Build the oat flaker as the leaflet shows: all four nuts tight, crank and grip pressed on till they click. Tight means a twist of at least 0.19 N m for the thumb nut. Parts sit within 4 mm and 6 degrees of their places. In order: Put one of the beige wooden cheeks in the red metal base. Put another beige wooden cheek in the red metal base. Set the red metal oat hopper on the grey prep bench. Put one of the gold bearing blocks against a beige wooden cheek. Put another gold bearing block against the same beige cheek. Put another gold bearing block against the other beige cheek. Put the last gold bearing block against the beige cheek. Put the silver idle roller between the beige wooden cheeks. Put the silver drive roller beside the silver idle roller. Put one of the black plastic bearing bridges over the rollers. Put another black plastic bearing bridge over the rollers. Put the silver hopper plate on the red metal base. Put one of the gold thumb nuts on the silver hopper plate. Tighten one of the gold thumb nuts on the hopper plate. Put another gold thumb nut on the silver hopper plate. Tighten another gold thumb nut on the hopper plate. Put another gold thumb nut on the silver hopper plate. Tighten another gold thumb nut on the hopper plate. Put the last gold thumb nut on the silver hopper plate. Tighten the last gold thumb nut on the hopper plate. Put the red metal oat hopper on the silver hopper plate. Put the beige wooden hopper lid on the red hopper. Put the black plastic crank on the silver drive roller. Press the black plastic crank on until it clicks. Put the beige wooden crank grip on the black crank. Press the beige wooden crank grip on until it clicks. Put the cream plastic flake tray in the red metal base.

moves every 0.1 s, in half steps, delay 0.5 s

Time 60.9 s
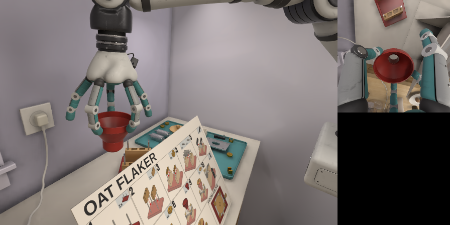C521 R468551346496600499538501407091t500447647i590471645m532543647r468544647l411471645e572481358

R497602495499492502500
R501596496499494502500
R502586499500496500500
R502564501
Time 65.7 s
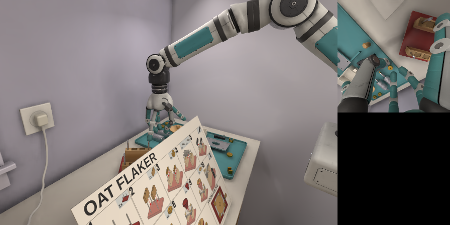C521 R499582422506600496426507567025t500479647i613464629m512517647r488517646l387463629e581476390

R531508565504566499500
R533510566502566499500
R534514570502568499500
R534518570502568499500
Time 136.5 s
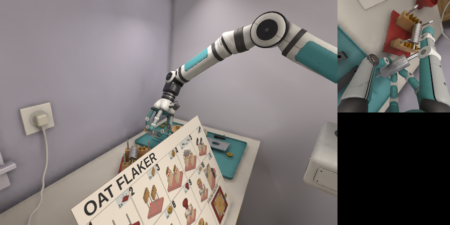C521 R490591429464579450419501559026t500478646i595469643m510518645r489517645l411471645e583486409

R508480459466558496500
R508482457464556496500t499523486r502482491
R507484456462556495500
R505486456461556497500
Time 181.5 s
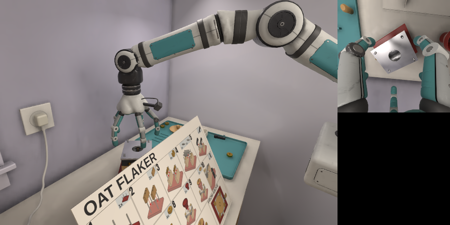C521 R478578400505600500402505478135t500426647i573476647m545561647r456561647l428476647e571484380

R558498517498478499500t500508500i489504500m493491500r507491500l511503500
R558498517498478501500t500509500i489504500m493491500r507491500l511503500
R556498516499476502500t500509500i489503500m493490500r507491500l511504500
R556498516500476500500t500509500i489504500m493490500r507490500l511504500
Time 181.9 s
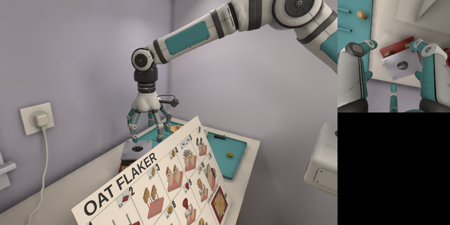C521 R489577403505600501406505465114t500432647i561480647m537551647r463551647l440481647e579474381

R558500517500476500500t500509500i489504500m493490500r507490500l511504500
R557500519498474499500t500510500i489504500m493490500r507490500l512504500
R558500517498474499500t500511500i489504500m493490500r507490500l512504500
R557500519500474500500t500511500i488504500m493491500r507491500l511504500
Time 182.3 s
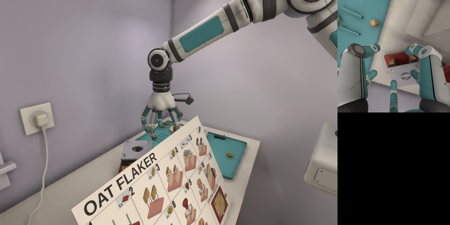C521 R501577407504600500414503450089t500442647i548484647m529540647r471540647l453484647e587466382

R558502517499474502500t500511500i494502500m496495500r504495500l505501500
R556502516498474501500t500511499i494502499m497496499r503496499l504501499
R556502516498474499500t500511499
R557502519500474500500t500506500l502501500
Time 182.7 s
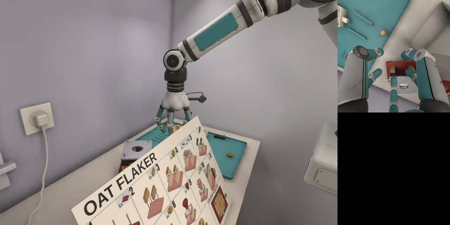C521 R514577411504600500426503433059t500455647i534489647m520527647r480528647l468490647e594461382

R557504519500474500500t500505500i499500500
R558504517500474500500t500502499i495501499m498496499r503496499l504501499
R556506516499474502500t500508497i488504495m493490495r507489495l512504495
R556506516499474502500t500501499i498500499m499499499r501499499l502501499
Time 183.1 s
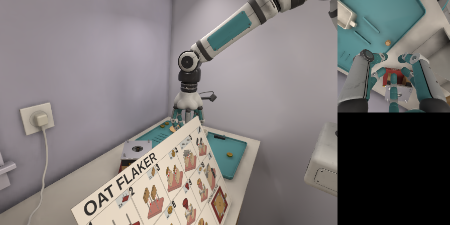C521 R526578415503600500441501419040t500469646i526492647m515522647r484522647l474491646e601457383

R556506516500474500500t500500501i504499501m502503501r497503501l497499501
R556508516500476500500t500497502m504506503
R555510518500476500500
R555510518500476500500
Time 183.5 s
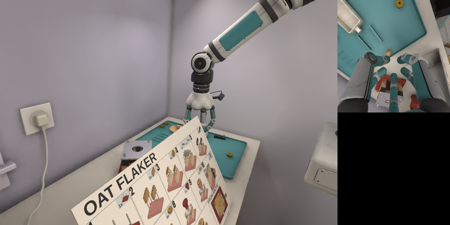C521 R536579418502600500456501410034t500473646i523493646m514519646r486520646l477492646e608453383

R556512516500476500500
R556516516499478502500
R554518516499478502500
R552520515500480500500
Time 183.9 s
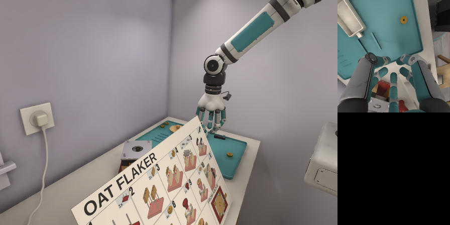C521 R548581422502600500473500404034t500474646i524493646m514520646r485520646l477493646e614451383

R550524515500480500500
R548530514500480500500
R544536513500482500500
R535542510500484500500
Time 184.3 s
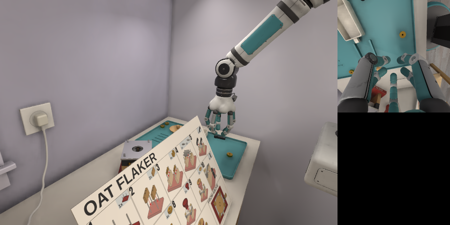C521 R559585425501600500490500400036t500474647i525492646m515521647r485521646l476492646e618450384

R529548508500484500500
R521552506502486501500
R513554504502488501500
R506548500499492502500
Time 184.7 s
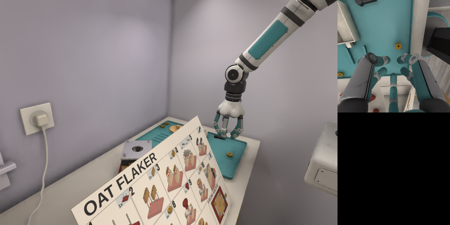C521 R569591428501600499506499400036t500474647i525492646m515521647r485521646l476492646e619450387

R504538501499494502500
R502522501
hold
R502498499
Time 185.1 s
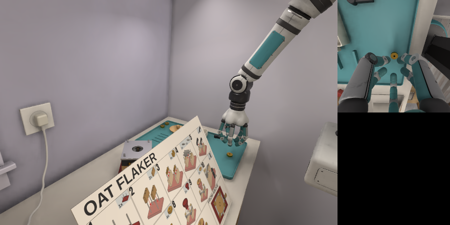C521 R574602430501600500517500401036t500474647i525492646m515521647r485521646l476492646e614454393

hold
R502500501
R502512501
R502522499t500502500i499500500m499499500r501500500l501500500
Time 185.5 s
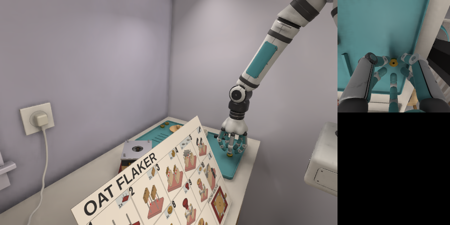C521 R574609430500600499521499402036t500474647i525492646m515521647r485521646l476492646e610457397

R504524499t500505500i496501500m497496500r503497500l504501500
R502520499t500505500
R502510499t500505500i496501500m497496500r502497500l504501500
Rt500505500i496501500m497496500r502496500l504501500
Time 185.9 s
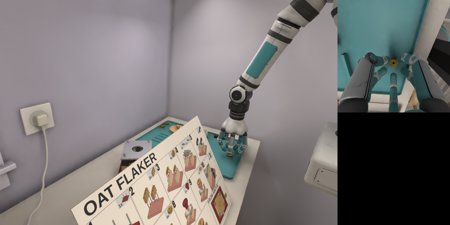C521 R575610430500600500520500402036t500474647i525492646m515521647r485521646l476492646e610457397

Rt500505500i496501500m497496500r502497500l504501500
R502498501t500503500i496501500m497495500r503497500l504501500
Rt500500499i496501500m500500499r500501500l499500500
Rt500503498i499500499m498497498r501498499l502501499
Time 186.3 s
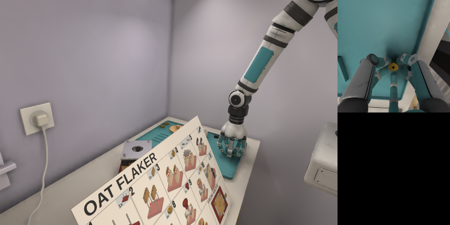C521 R575614430500600499520499402027t500479647i521493646m512517647r487518646l479493646e607460400

Rt500507497i495502497m495493496r504494497l507502497
Rt500509497i493503496m493491495r506491495l510503495
Rt500508497
hold
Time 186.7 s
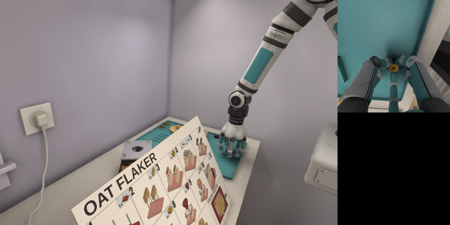C521 R575614430500600500520500402023t500481648i518494647m511515648r488517647l481494647e607460400

Ri493502496
Rm493491494
R502500501
Rt500508496i492502496m493490494l509503495
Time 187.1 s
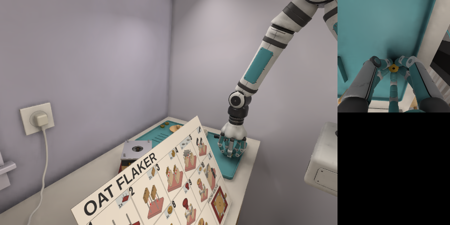C521 R575614430500600500520500402021t500482647i517495646m511515647r489516646l482494646e607460400

Rr506491495
Ri492503496l510504495
Rt500509496
hold
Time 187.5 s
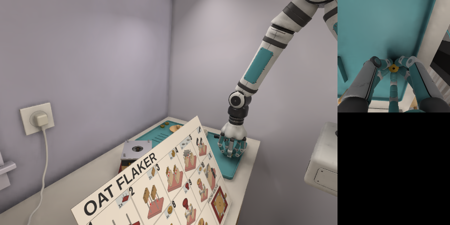C521 R575614430500600500520500402021t500482647i517494646m511515647r489516646l482494646e607460400

R502488501t500509495i491503495r506490494l511504494
R500468500m492489493r507490494
R485448496502496501500
R460436488502490501500l512504494
R436436483500484500500i490503495r507489493
R418444480500480500500
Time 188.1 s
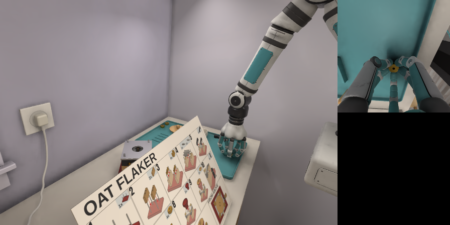C521 R575613430500600500520500402021t500483647i517495646m511515647r489516646l482494646e608459399

R410454480500476500500
R408460479500474500500
R408462479499474502500
R409464478499472502500
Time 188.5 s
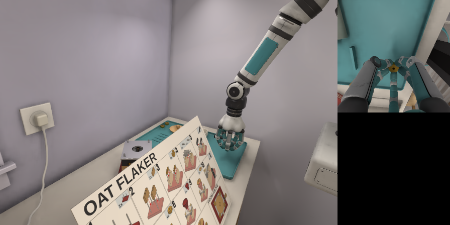C521 R567601428500600501527501404021t500483647i517495646m511515647r489516646l482494646e611455392

R409464478500472500500
R408466479500470500500
R406468479499470502500
R406468479501470502500
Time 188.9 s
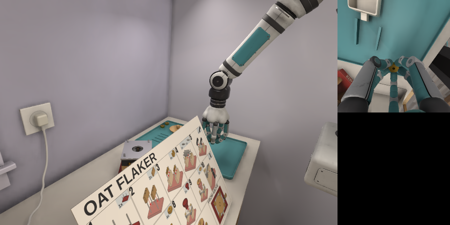C521 R546593424500600501544501410021t500482647i517494646m511515647r489516646l482494646e606455387

R406468479501472502500
R406470479499474502500
R404474478500474500500
R404478478500476500500
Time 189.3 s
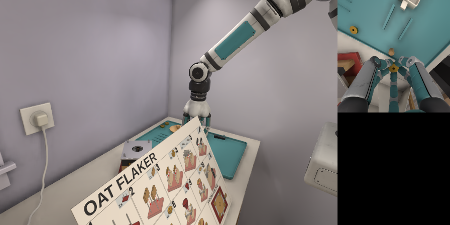C521 R526586419500600501563501422021t500482647i517494646m511515647r489516646l482494646e599459386

R409488478501480502500
R414502479501484502500
R438516484499488502500
R471528494499492502500
